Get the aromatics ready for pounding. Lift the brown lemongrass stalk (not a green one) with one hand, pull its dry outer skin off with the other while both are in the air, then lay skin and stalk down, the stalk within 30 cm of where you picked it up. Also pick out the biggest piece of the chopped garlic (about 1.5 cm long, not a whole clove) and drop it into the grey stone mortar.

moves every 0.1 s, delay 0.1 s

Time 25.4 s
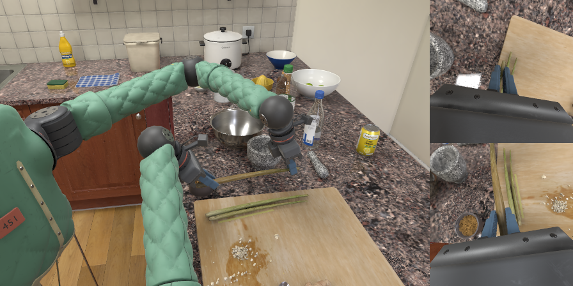C533 R500641425563574523534500406019e479634293 L559645442533594507521500402008e477603547

hold
R499499500
hold
hold
hold
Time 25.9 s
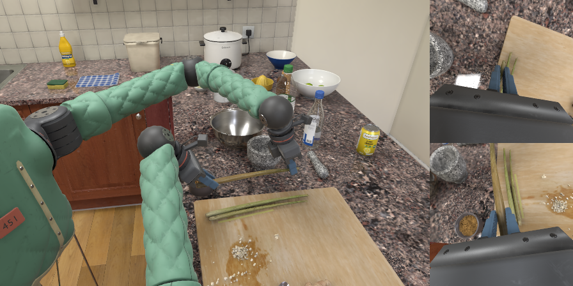C533 R500642425563574522533500406019e479634293 L559645442533594507521500402008e477603547

L499498499500500500512
hold
hold
hold
R500498500 L496497499
R503498500 L491496498
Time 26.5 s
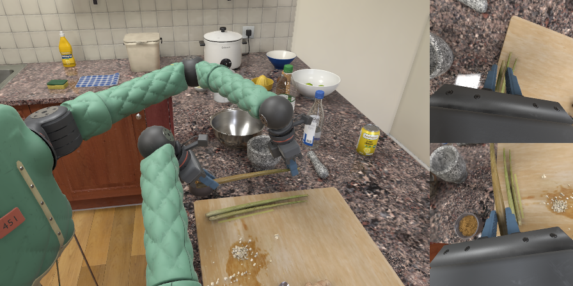C533 R500642425563575522533500406019e479634294 L559645442533594507521500402020e477603547

R505499501 L488495497500499500500
R505499501 L487494497e501496498
R505499501 L487494496500499500500e500497500
R504499501 L489495497
R502499501 L492497498
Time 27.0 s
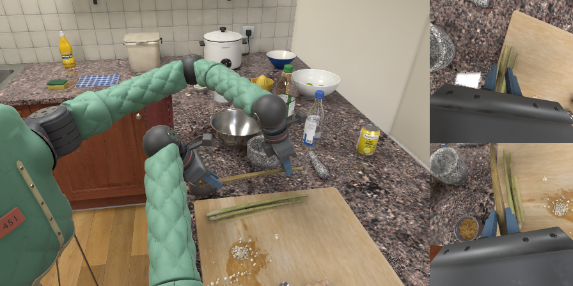C533 R503642426563575522533500406019e479634294 L554643441533594508522500403020e476601548

hold
hold
hold
L499498499500500500487
hold
hold
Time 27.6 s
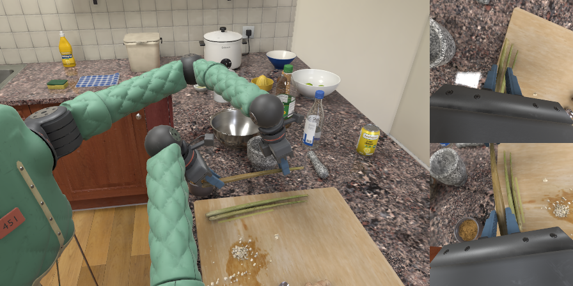C533 R504642426563575522533500406019e479634294 L552643441533594508523500403019e476601548

hold
R499498500500500499500
hold
L498498499
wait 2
R497499498
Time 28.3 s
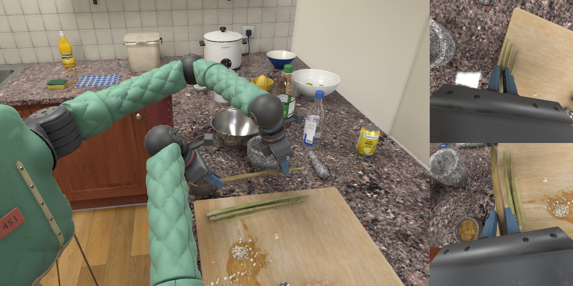C533 R504642426563574522533500406019e479634294 L552643441533594508522500403009e476601548

R495499498
R493498498
R492498498
R491498497
R491499497
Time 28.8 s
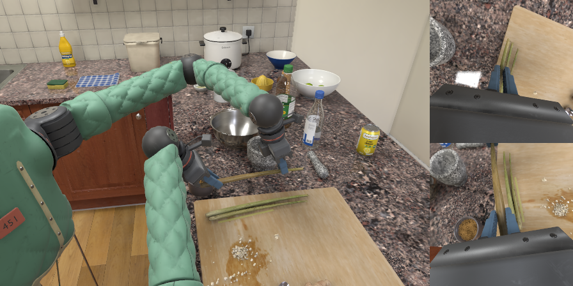C533 R503642426564573522533500406019e479634294 L551643440532594507522500402009e476601548

hold
R493498498 L503498501501499498500
hold
hold
R497498500
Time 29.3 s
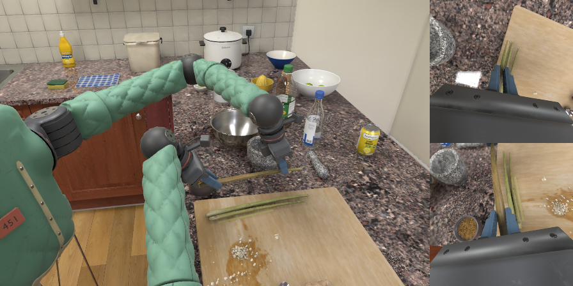C533 R502642425564573522533500406019e479634293 L551642440532594508523500403009e476601548

R500498501
hold
hold
hold
L499498499500500499497
hold
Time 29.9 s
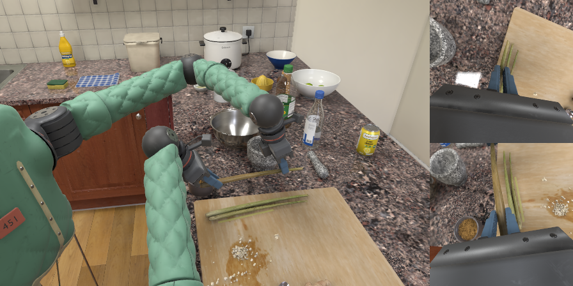C533 R503642426564574522533500406019e479634294 L552643441533594508523500403008e476601548

L500498500500500500504
hold
hold
L499498499500499499500
hold
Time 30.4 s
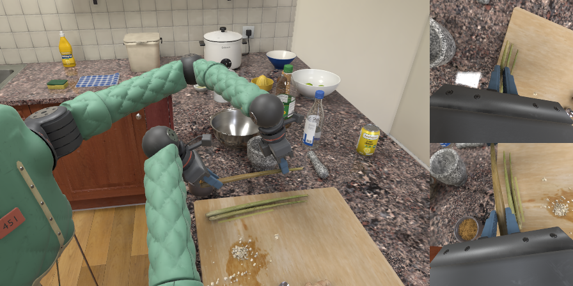C533 R503642426564574522533500406019e479634294 L552643441533594508522500403008e476601548

hold
hold
L500499500500500500510
L500499500500500500509
hold
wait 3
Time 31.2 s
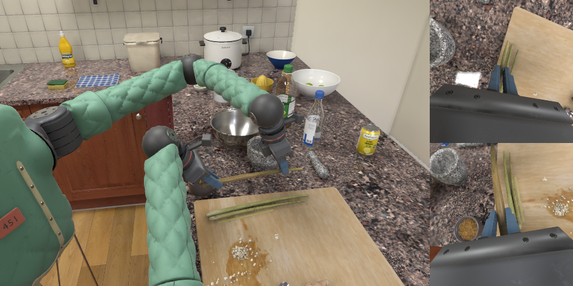C533 R503642426564574522533500406019e479634294 L552643441533594507523500403008e476601548

hold
hold
L499500499501502500500
L501503500503507500500
L502504500503508500500
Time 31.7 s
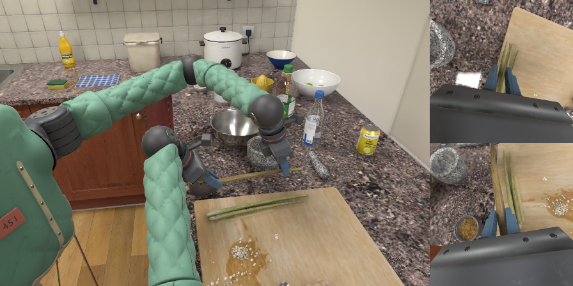C533 R503642426563574522533500406019e479634294 L552643441533594508520501402017e476601548

L500502500502505500500
hold
hold
L498498499500500500489
hold
L499498499
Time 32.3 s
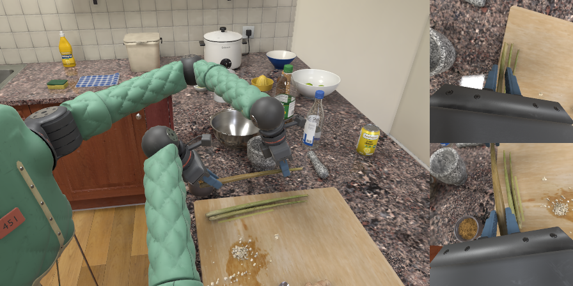C533 R503642426563574522533500406019e479634294 L553645441533594508514504401017e476602548

hold
R499499499500500500507
hold
R499498499500500500492
hold
hold
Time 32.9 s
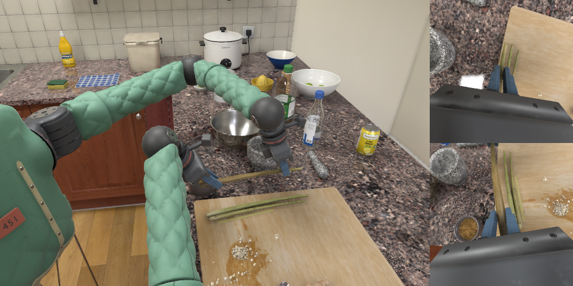C533 R503642426563574522533500406019e479634294 L553645441533594508515503401009e476602548

hold
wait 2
R497499498 L498498499500503500500
R494499497 L498498499501504500500
R491498496
R488497496 L500498500501502500504
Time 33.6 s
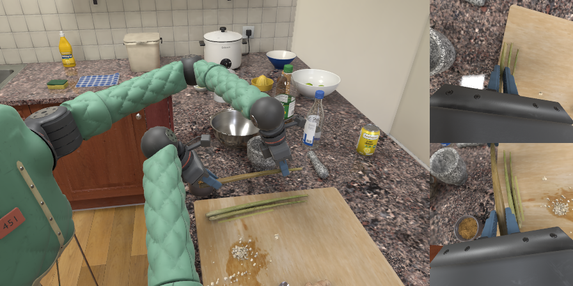C533 R502642425564574522533500406019e479635293 L552644441533594508513504401010e476602548

R489497496
hold
hold
hold
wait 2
R498498499 L501499501498495498500
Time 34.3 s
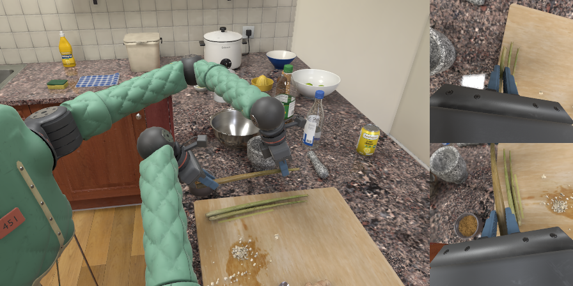C533 R500642425564574523533500406019e479635293 L552644441532594508513504401010e476602547

R501498500 L501499501496490498500
R503498501 L500499501497493498500
R505498501500501500500 L499498500499497499504
R507498501 L498498498500499500500
R508498502
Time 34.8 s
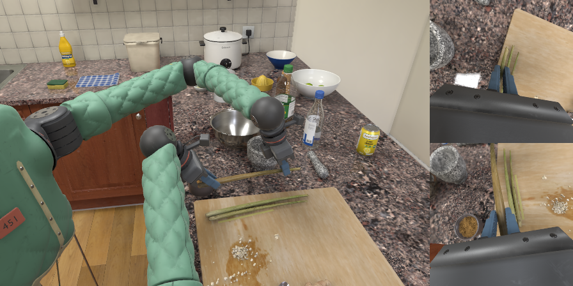C533 R502642426563575522533500406019e479634294 L554645442534594508523500403008e476602548

R507499501
R505499501
L494497498
hold
hold
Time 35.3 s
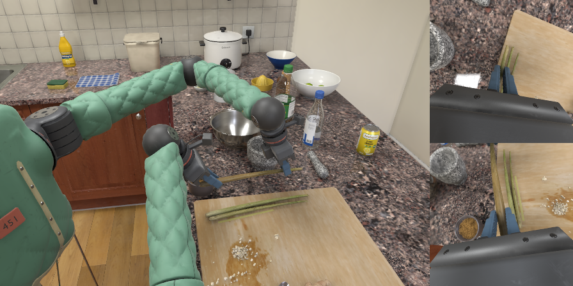C533 R503641426562575522533500406019e479634294 L554645442534594508523500403008e476603548

hold
R506499501
R509499502
R510499503
R509500503 L495497497500500501504
hold
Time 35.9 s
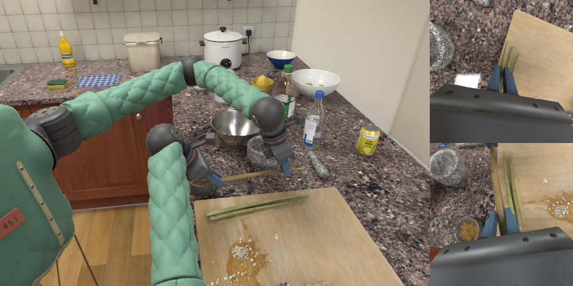C533 R505641427562575521533500405019e479634295 L554645442534594508523500403009e476603548

hold
hold
hold
L494498497
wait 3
R484498494
R468497489e497499491
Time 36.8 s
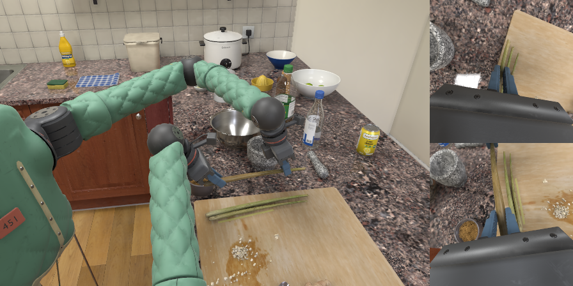C533 R504641426563574522532500405019e479634294 L553645441533594508522500403009e476602548

R470497491e498499494
Re499501499
hold
hold
R498499499
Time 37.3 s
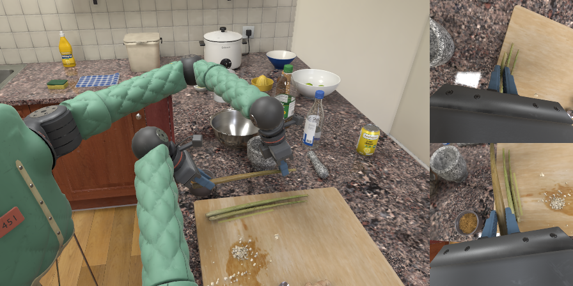C533 R498641424564574522533500406019e479633293 L552645441533594508523500403008e476602548

R500498500499500501510
R500498500500500501505
hold
hold
hold
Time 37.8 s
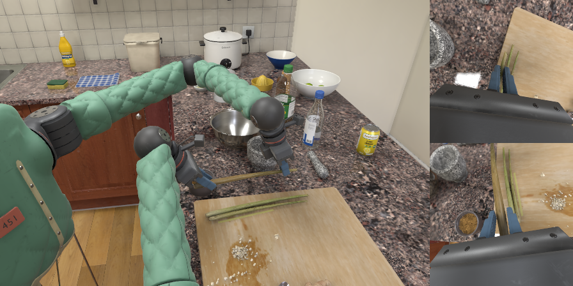C533 R498641424563574522533500406024e479633293 L553645441534594508523500403008e476602548

hold
R498498499500500500487
hold
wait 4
R497498499
R495498498
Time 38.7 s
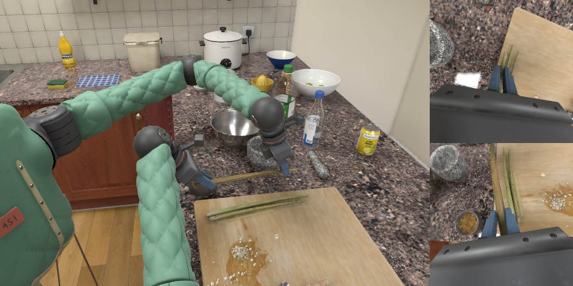C533 R498641424563574522533500406019e479633293 L553645441533594508523500403008e476602548

R491498497
R489498497
R493498498
hold
hold
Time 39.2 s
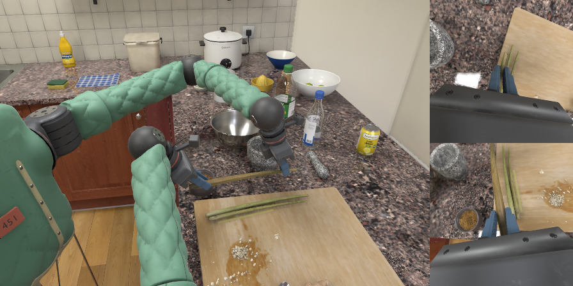C533 R495641423563574522533500406019e478633292 L553645441534594508523500403008e476602548

R494495497
R489490495
R488483491
R492480487
R503487477 L499501499
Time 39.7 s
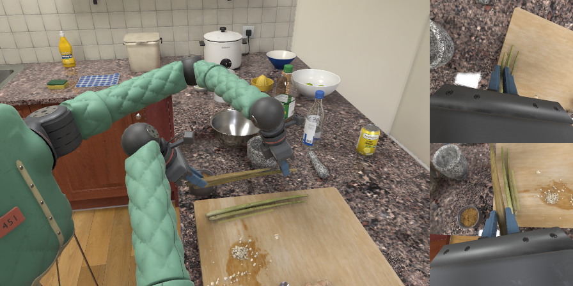C533 R492636421563574522533500406019e478632291 L553645441534594508523500403008e476602548

R516498469 L501504500
R528510470 L502508499
R536518477 L502510499500501500500
R540523488 L502513501
R540524495500501499500 L503515502
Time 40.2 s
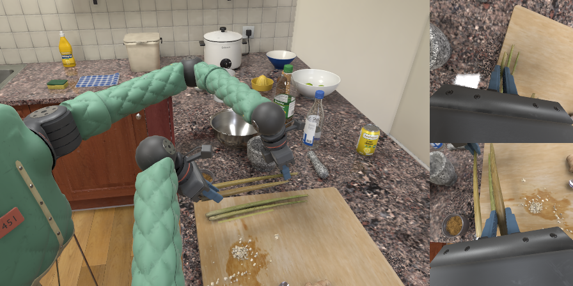C533 R505640408563575522533500406019e472634277 L554649441534594508522500402008e476603548

R538522499 L502516501500500499500
R534519499 L501515500500501499500
R530519498 L500514499
R524518499500501500500 L500512499e503503497
R520519499e500509503 L500510499
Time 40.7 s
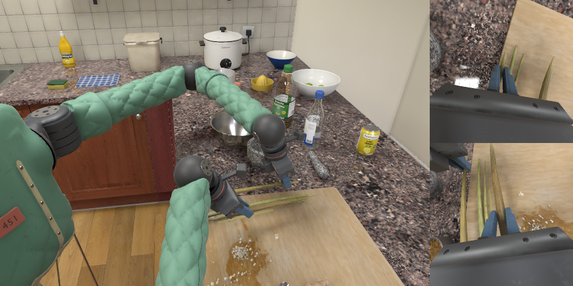C533 R526653407563575521532500405019e470643276 L556659442534594507521500402008e476607548

R515518501 L500509500
R510515501 L499508499500501500500
R506514501 L498507499
R503510500 L498503499
R500508500 L498502499
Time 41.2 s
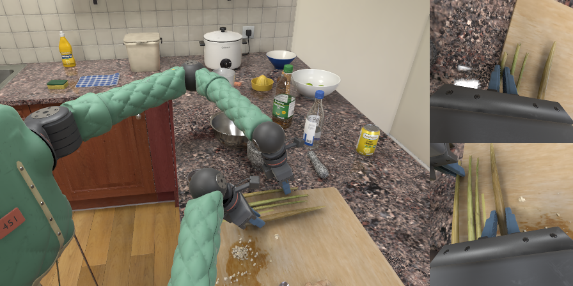C533 R532662408563574521532500405019e469646277 L556664442535594507520500402008e476608548

hold
R499500499 L499499499
hold
hold
L499498500500499497500
L498498499501499495500
